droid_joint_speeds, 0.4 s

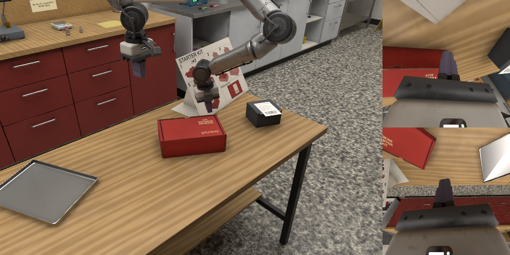R joints 113 -4 -139 106 106 -38 36, 423 15 351, 1 -2 -100, 82 -57 2, 0. L joints 46 45 -124 118 -153 70 115, 175 243 93, -4 16 -99, -23 96 17, 0. Torso joints 597. Base. Camera 1359 240 740, -84 -5 -53, -6 100 0

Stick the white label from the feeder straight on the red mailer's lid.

[0.00, 0.00, 0.00, 0.00, 0.00, 0.00, 0.00, 0.99, -0.01, -0.10, -0.03, -0.32, 0.05, -0.23, -0.10, 1.00, 0.001, 0.000, 0.000, 0.000]
